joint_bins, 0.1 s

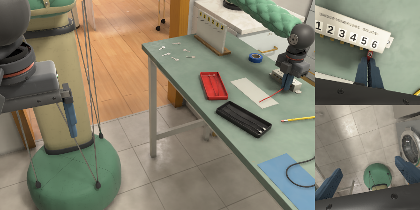R joints 77 24 -75 89 78 -99 62, 839 2 332, 0 0 -100, 0 -100 0, 110. L joints -19 64 13 84 64 -79 89, 507 866 27, -1 2 -100, 98 17 0, 4. Torso joints 851. Camera 1226 73 660, -75 27 -61, 34 94 0

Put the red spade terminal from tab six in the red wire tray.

128 128 128 128 128 128 128 255 127 129 127 129 128 128 121 0 128
